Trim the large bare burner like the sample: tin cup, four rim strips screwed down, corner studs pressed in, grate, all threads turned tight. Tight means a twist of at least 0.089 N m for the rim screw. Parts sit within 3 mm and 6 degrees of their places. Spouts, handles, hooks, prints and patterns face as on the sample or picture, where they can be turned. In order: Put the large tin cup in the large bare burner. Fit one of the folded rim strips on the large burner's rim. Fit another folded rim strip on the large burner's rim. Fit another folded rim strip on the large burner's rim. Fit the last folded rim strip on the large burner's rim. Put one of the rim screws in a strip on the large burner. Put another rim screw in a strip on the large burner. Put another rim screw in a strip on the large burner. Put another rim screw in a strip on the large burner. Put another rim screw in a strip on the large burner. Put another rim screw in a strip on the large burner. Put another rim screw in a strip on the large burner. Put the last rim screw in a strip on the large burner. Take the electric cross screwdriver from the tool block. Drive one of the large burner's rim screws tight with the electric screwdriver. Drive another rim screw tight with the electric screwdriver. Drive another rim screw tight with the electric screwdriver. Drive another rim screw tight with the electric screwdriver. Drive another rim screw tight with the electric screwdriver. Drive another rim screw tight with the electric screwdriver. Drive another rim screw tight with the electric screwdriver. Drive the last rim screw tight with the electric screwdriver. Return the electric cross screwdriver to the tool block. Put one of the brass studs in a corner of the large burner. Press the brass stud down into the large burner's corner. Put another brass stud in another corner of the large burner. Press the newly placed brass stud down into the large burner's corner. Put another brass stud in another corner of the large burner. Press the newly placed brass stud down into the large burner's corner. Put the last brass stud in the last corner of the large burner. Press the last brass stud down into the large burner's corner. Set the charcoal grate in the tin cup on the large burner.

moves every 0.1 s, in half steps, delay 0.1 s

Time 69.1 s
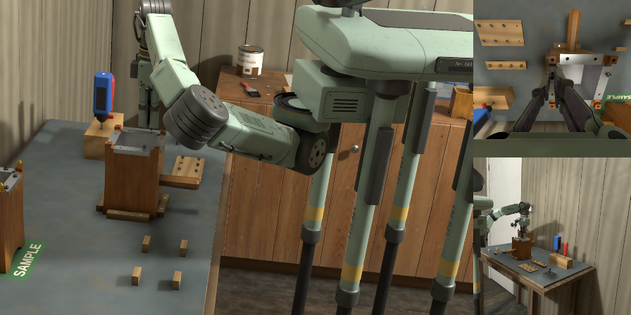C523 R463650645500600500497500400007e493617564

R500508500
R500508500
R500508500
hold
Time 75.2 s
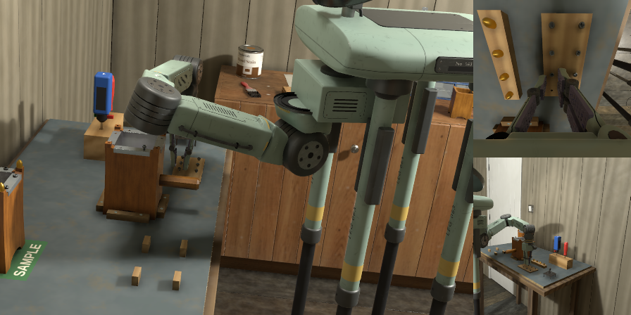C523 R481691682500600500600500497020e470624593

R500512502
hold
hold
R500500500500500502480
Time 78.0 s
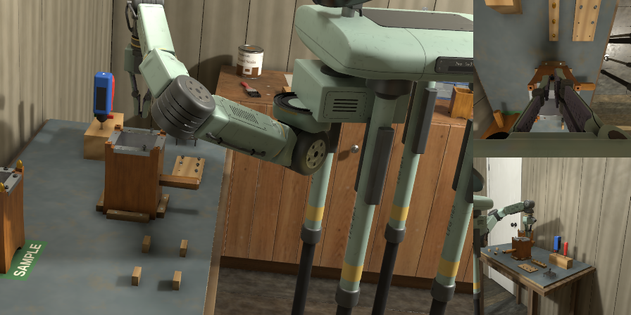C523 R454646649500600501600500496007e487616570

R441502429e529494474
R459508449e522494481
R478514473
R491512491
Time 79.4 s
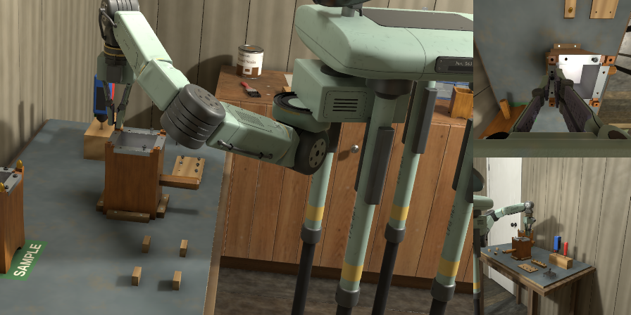C523 R445648637500600500600500497007e492617565

R500514500
R500512500
R500510500
R500508500
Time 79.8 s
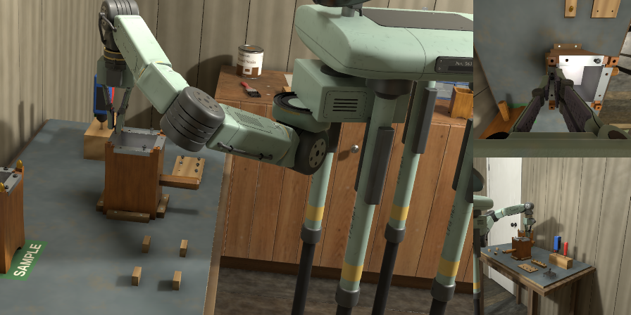C523 R445651637500600500600500497007e491618565

R500506500
R500510500
hold
hold
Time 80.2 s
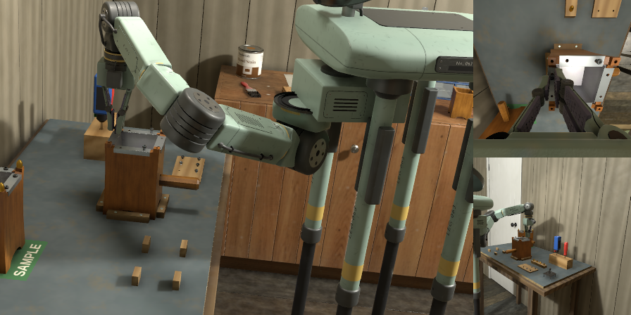C523 R445651637499600500600501497007e492618565

hold
hold
R498504500
R498500502
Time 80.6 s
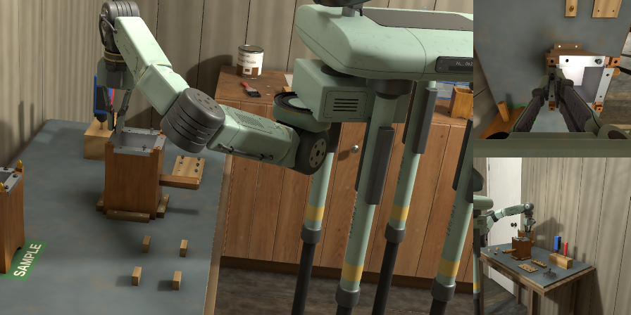C523 R445651637499600500600501497007e491618565

R498498502
hold
R500500500
R500504500
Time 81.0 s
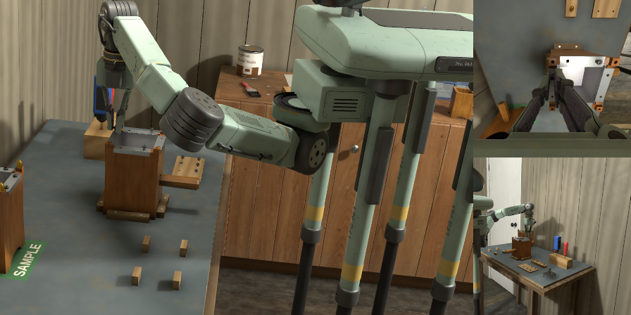C523 R445651638500600500600500497007e491618565

R500508500
R500508500
hold
hold
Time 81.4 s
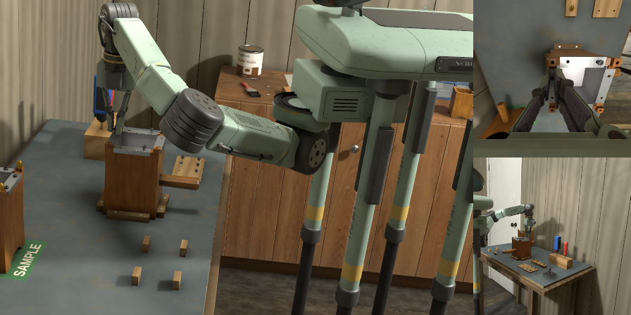C523 R445653638500600500600500497007e491618565

R500502500500500500512
hold
hold
hold
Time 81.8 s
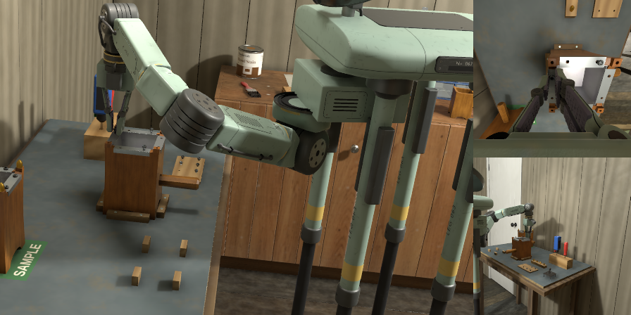C523 R445653638500600500600500496018e491619565

R500498500
R500486500
R504476501
R516470514
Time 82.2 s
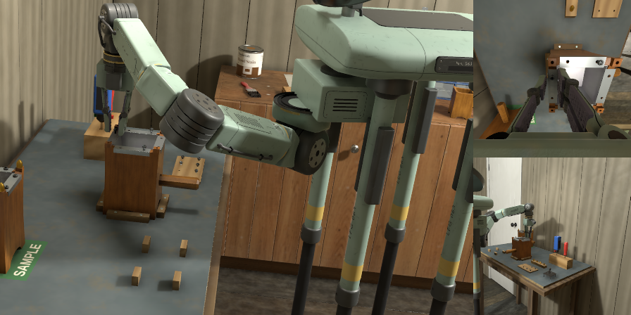C523 R445651638500600500600500497019e491617565

R532470528
R552486548
R566504562
R573514569
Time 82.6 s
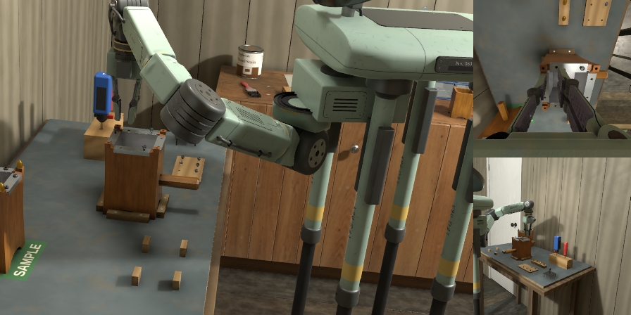C523 R453647645499600500600501497020e491613568

R573516567
R573528565
R568542562
R559558555e460526531
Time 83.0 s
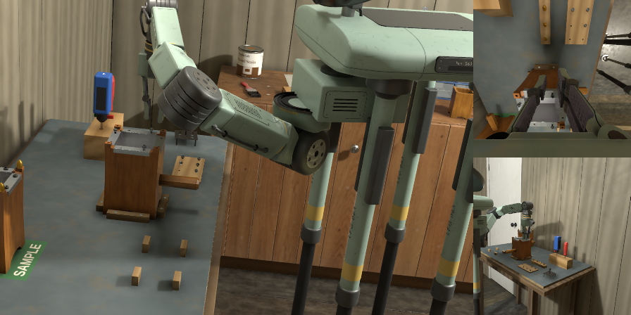C523 R469652660499600500600501497020e488609574

R555572549e454540532
R548578546
R548578544e458534538
R548576544e451548545
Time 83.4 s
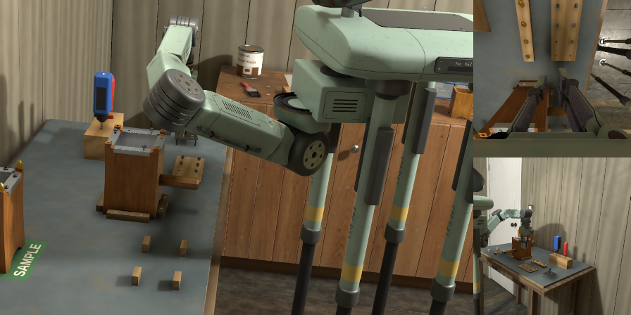C523 R480667670499600500600501497019e478616582

R548578544e457536546
R544572541e468518548
R539562535
R527548523
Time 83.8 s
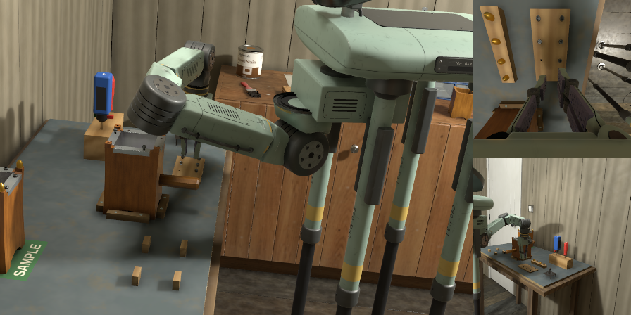C523 R490683680500600500600500497020e470622593

R511532511
R502516504
hold
R500500500
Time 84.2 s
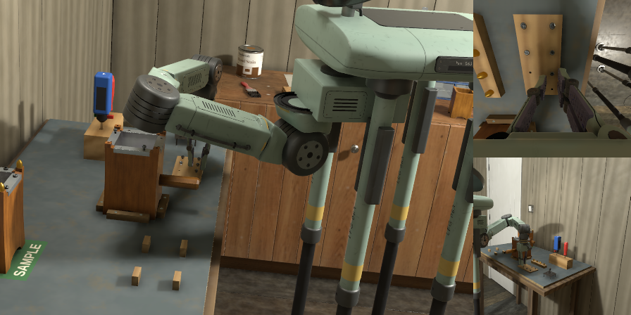C523 R492689682500600500600500497019e469623595

hold
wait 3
R500508500
R500518498
R500522498
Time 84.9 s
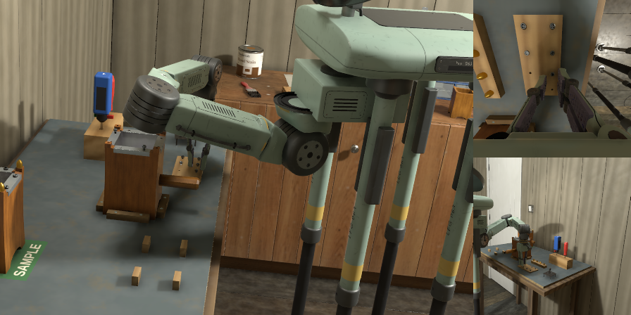C523 R493690682500600500600500497020e469624595

R500520500
R502512500
hold
hold
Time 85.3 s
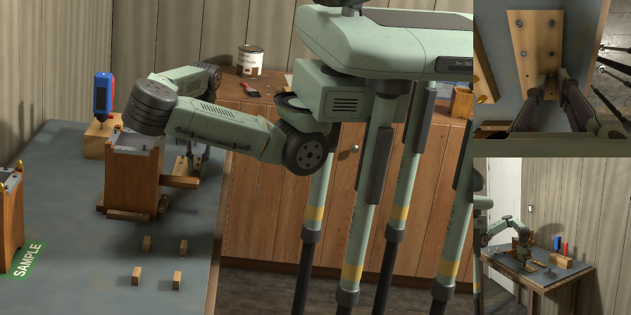C523 R493694682500600500600500496019e468625595

R498500500500500500480
hold
hold
hold
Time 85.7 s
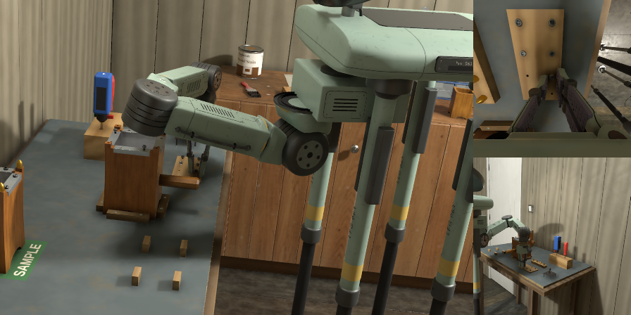C523 R493694682500600500600500496009e468625595

hold
hold
hold
hold
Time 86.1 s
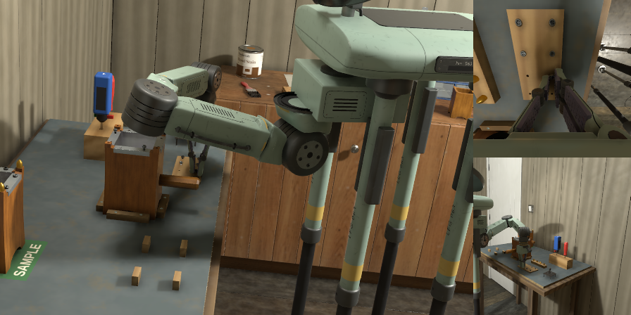C523 R493694682500600500600500496008e468625595

hold
hold
R500488500
R500472500
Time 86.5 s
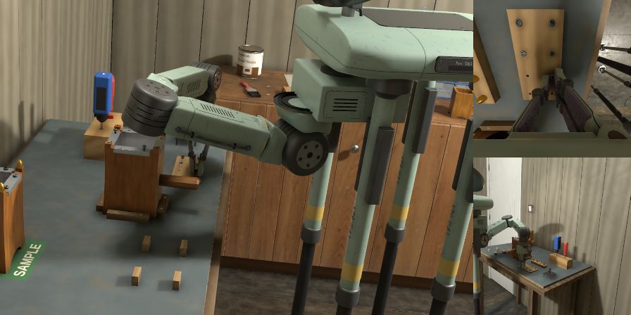C523 R493694682500600500600500496007e468624595

R497450492
R492432483
R486420468
R480418454
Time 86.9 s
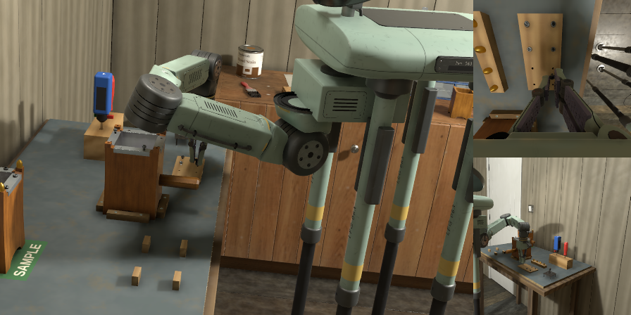C523 R491681679500600500600500496007e473620589

R477416448
R475416449
R475416449
R475418449e528496464
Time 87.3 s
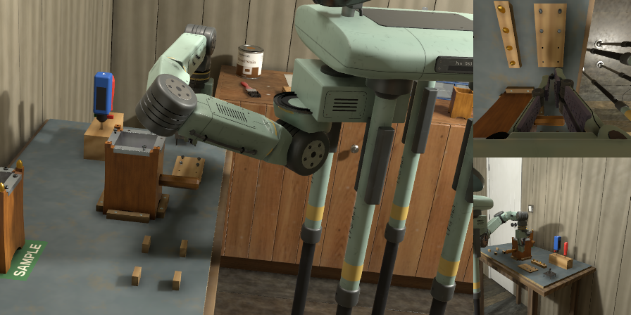C523 R487663668500600501600500497007e480617578

R472422439
R469434431
R464456420e557490442
R459478415e564494435
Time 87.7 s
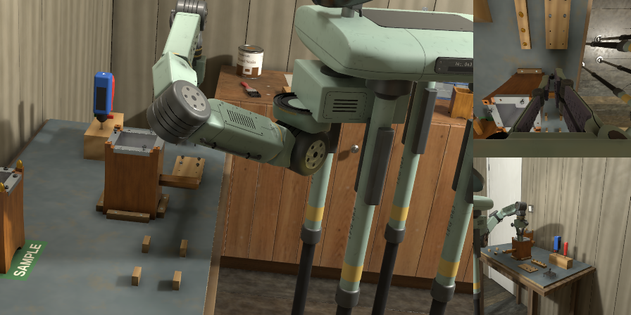C523 R481648655500600501600500496007e489617568

R459492415e569496439
R464500424e558502450
R478508450e540502469
R489514475e526496483
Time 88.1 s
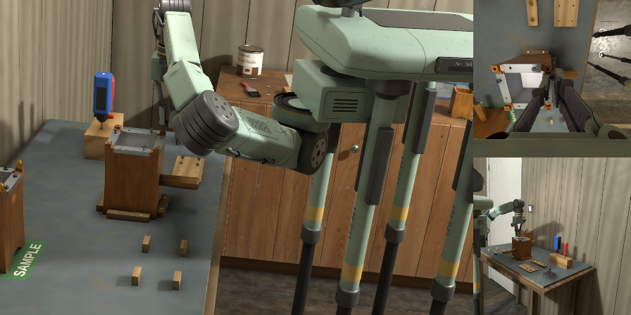C523 R473646638500600501600500497007e501617557

R495512493e519488494
R498504498e516484498
Re510490499
R500500500
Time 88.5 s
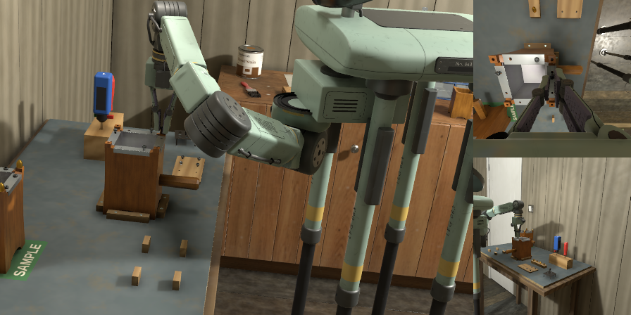C523 R472648636500600500600500497007e504615557

hold
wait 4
R500506500
R500512500
R500514500
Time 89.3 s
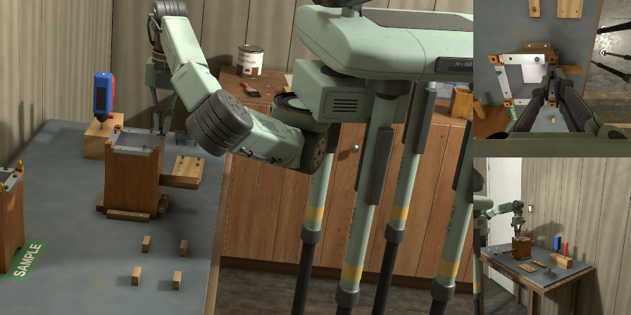C523 R472649636500600500600500496007e504615556

R500512500
R500508500
R500508500
R500508500
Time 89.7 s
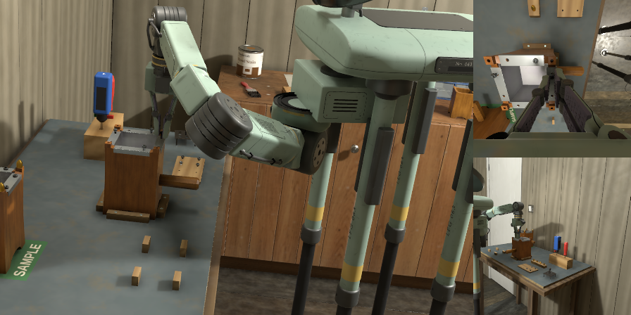C523 R472652636500600500600500496007e504616556

R500508500
hold
hold
R500502500500500500512
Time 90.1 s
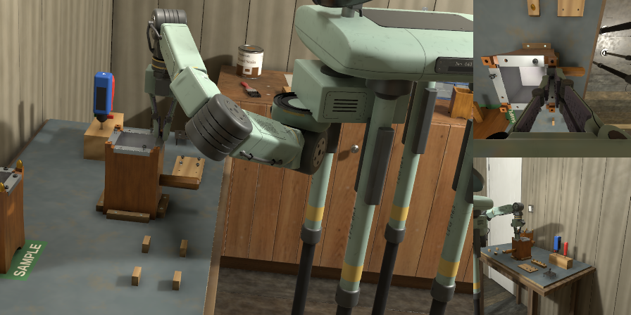C523 R472653636500600500600500496007e504617556

hold
hold
R500502500
R500498500
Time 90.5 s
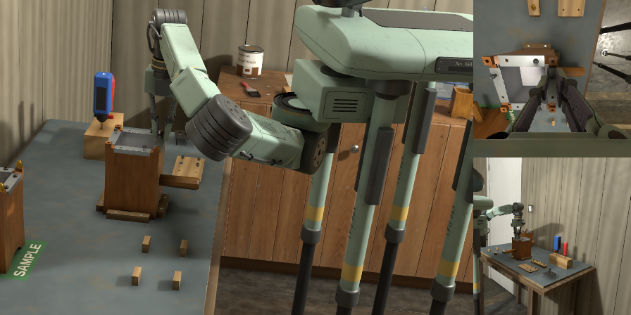C523 R472653636500600500600500497019e504617556

R500486500
R500476502
R501468510500494500500
R505470522500486500500
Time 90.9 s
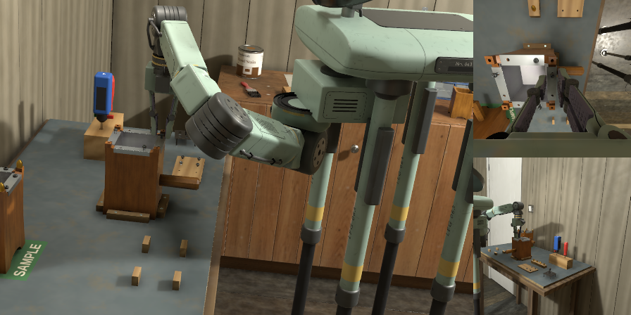C523 R472649637500600500600500497020e504614557

R509486537500476500500
R511502551500468500500
R512510559500464500500e470478536
R512512561500462500500e448502539
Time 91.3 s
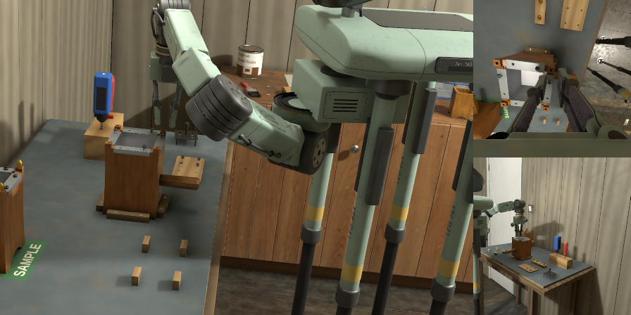C523 R474647645500600500599500516020e501607563

R512518561502462500500e447508541
R512522561502464500500e455504540
R513526555500464500500e457506540
R510528545500464500500e462512533
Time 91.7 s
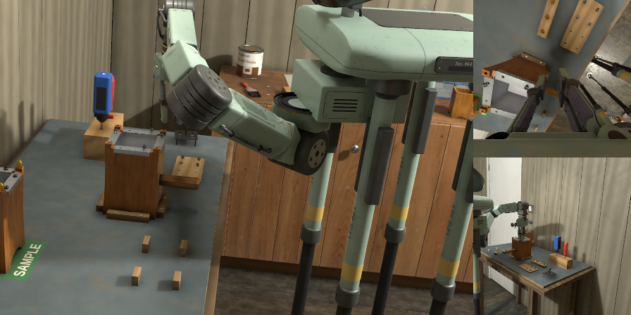C523 R476651658500600500591500542020e490608572

R509532541502462500500e463518529
R509536539502464500500e463522529
R509540539500464500500e464520533
R507544541500464500500e462524535
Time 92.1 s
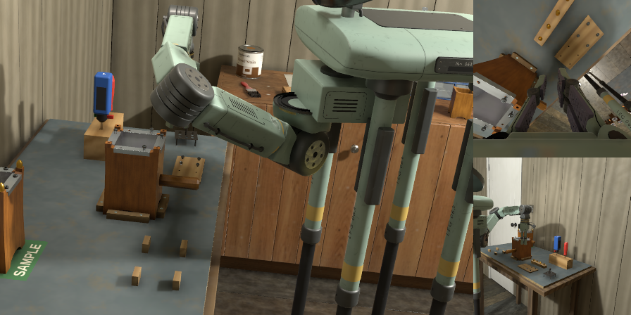C523 R478658667500600500576500565020e482612579

R507544541500462500500e462526535
R509544539500462502500e470516536
R509544541502462502500e468524536
R509544541502464500500e471522538
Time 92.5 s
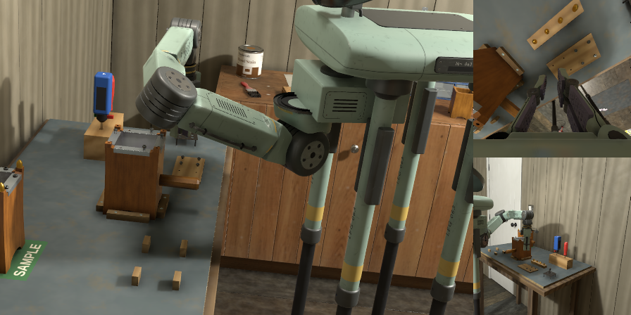C523 R480668676500600499555501583020e475617588

R507546541500464500500e477508539
R507546541500462500500e483498540
R509544541502462500500e475522541
R509542539502464500500e473532542
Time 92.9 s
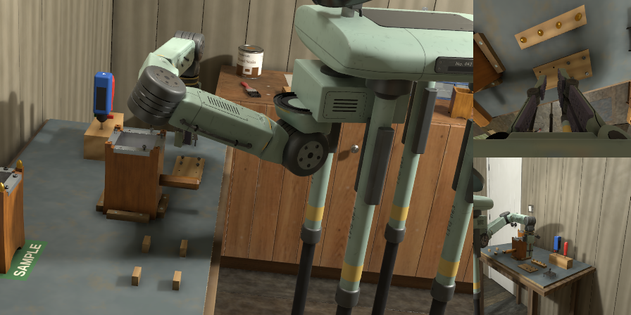C523 R481678685500600499530501595020e470619597

R509542537500464500500e479520541
R506538533500464502500
R505532524500478502500
R504526512502492500500
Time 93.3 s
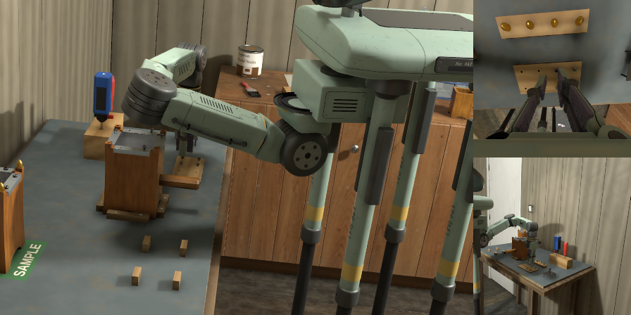C523 R483686693500600499505501600020e466621605

R502516504
hold
hold
hold
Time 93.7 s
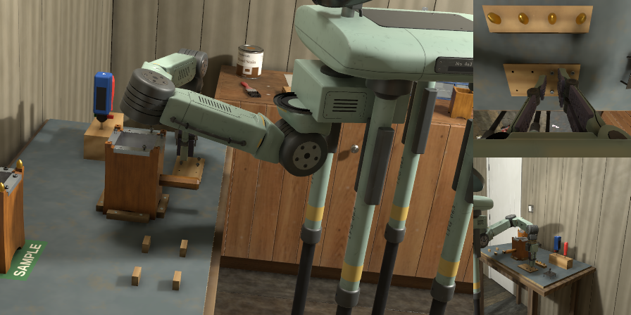C523 R484689694500600500504500600020e466623605

R498500500
hold
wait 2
R500508500
R500516500
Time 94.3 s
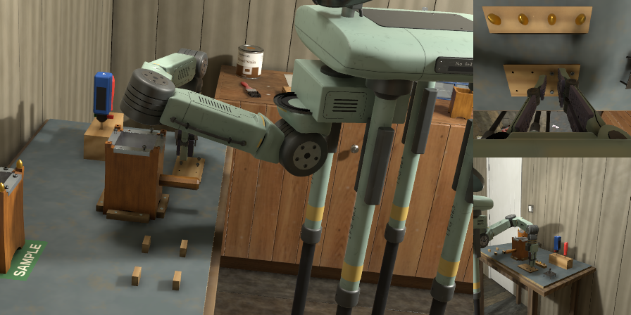C523 R483689694500600500504500600020e466623605

R500522500
R500520500
R500512500
hold
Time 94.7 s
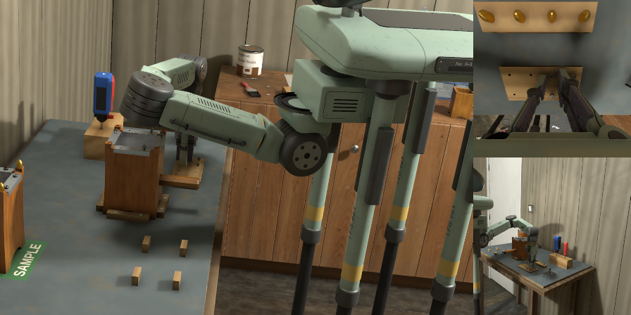C523 R483693694500600500504500600020e465624605

hold
R500500500500500500480
hold
hold
hold
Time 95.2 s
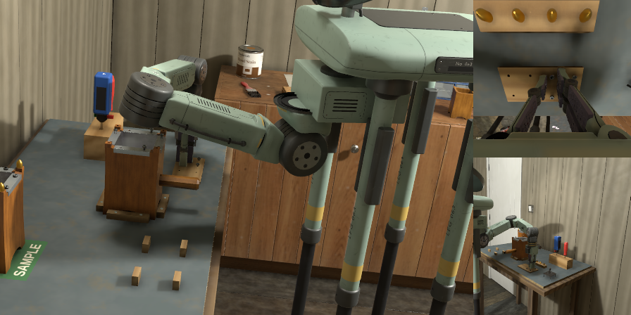C523 R483694694500600500504500600011e465624605

hold
hold
hold
hold
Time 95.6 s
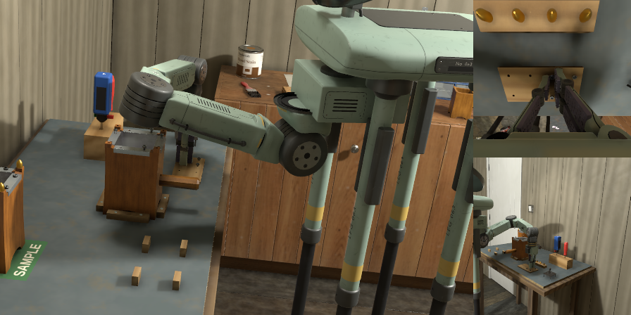C523 R483694694500600500504500600008e465624605

hold
hold
R500486500
R498470498
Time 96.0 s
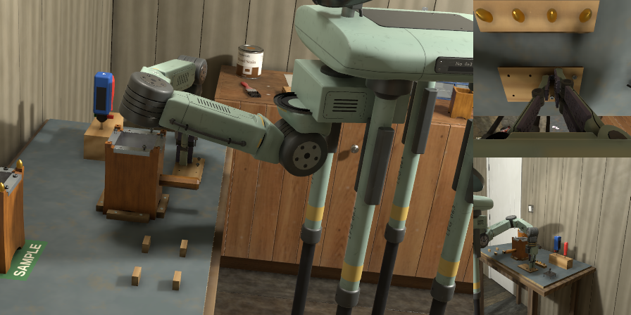C523 R483693694500600500504500600007e465624605

R494448487
R489432473
R482422456
R476420441e528484438
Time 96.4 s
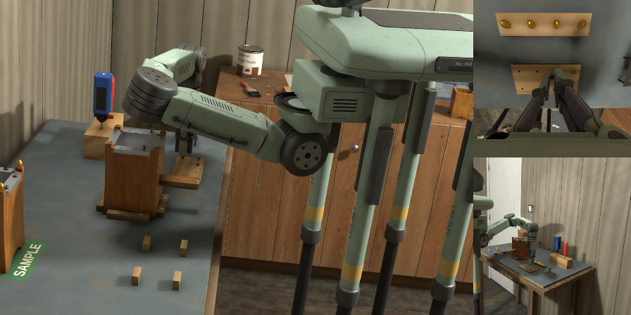C523 R482681690500600501504499600007e469619598

R473422433
R473424433
R471420431
R471422431
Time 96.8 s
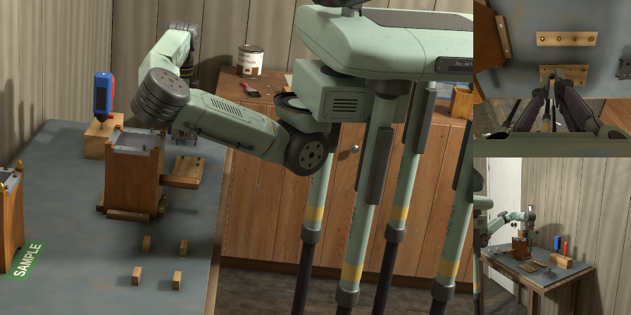C523 R476664676500600501504499600007e477616584

R471426429
R471434427e532500454
R466450420e530512452
R460468408e547504442
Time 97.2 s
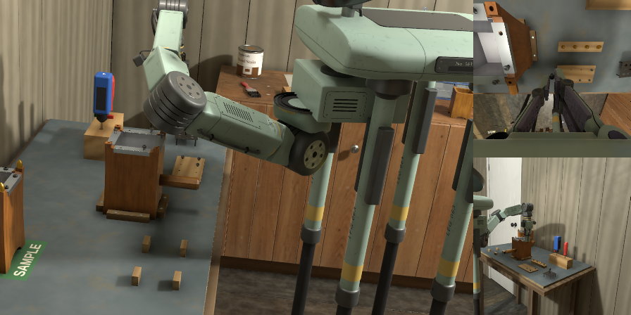C523 R470649660500600501504499600007e484616573

R459486402e560498436
R459496400e559506438
R460502404e562500446
R460502404e563494454
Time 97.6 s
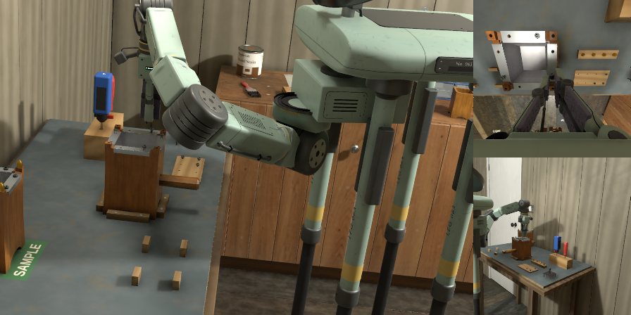C523 R461646640500600501504499600007e497617560

R464500408e564486462
R468502419e549494472
R477508444
R486514472
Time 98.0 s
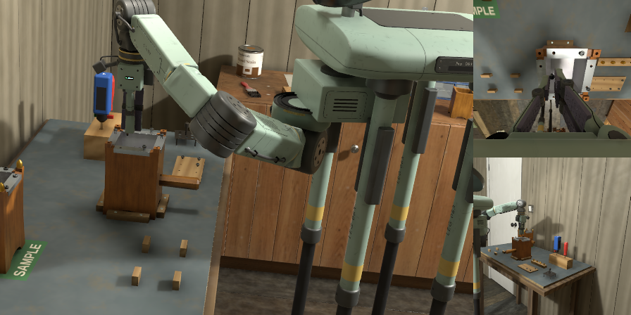C523 R454647621500600501504499600007e508616554

R495510491
R500504498
hold
hold
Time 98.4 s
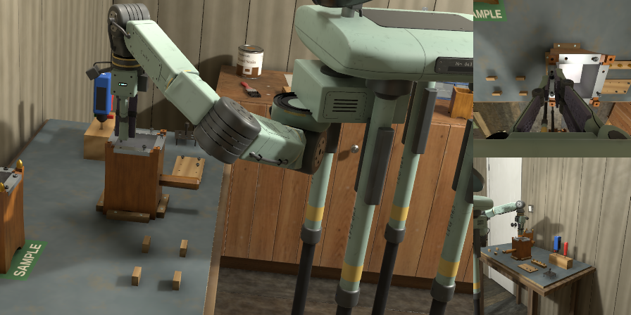C523 R453648618500600500504500600007e508617553

hold
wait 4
R500506500
R500512500
R498514500
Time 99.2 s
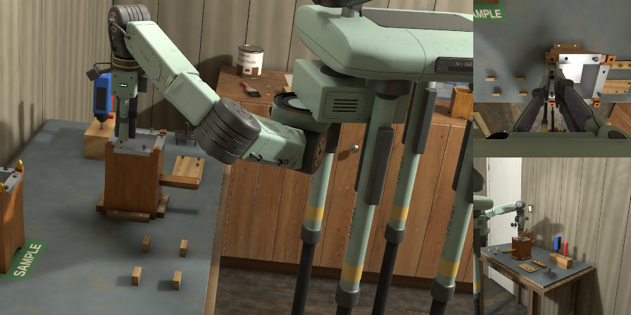C523 R453650619500600500504500600007e508618553

R498512500
R500510500
R500508500
R500506500
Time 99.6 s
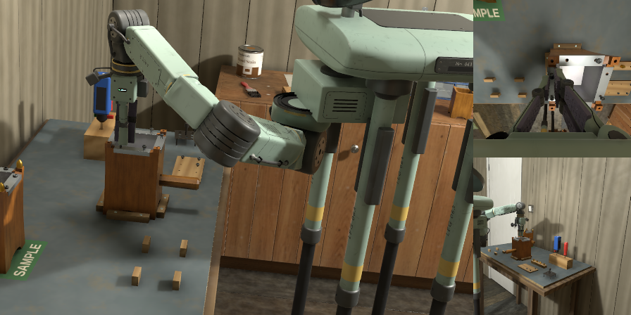C523 R453652619500600500504500600007e508619553

R500506500
R500506500
hold
hold
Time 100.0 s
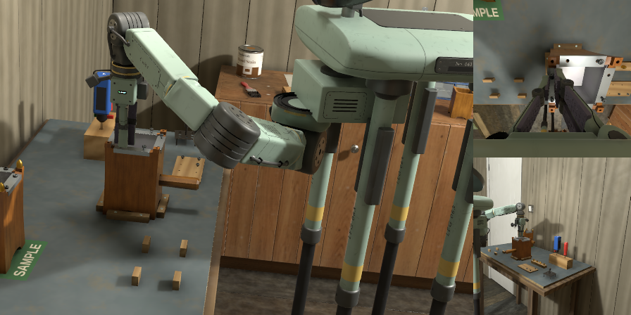C523 R453653619500600500504500600007e508619552

R500502500500500500512
hold
hold
hold
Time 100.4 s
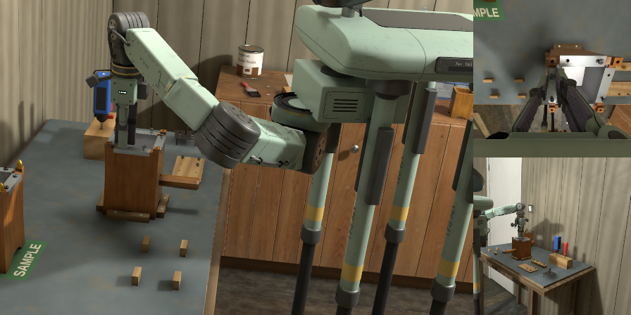C523 R453653619500600500504500600020e508619552

hold
hold
R500492500
R500480500
R508470513
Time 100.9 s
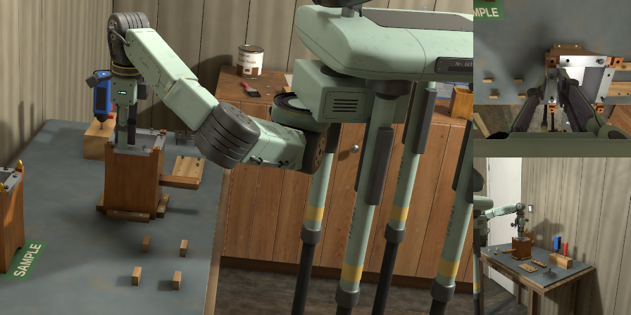C523 R453652619500600500504500600020e508618553

R518466534
R534476558
R544496579
R552508592
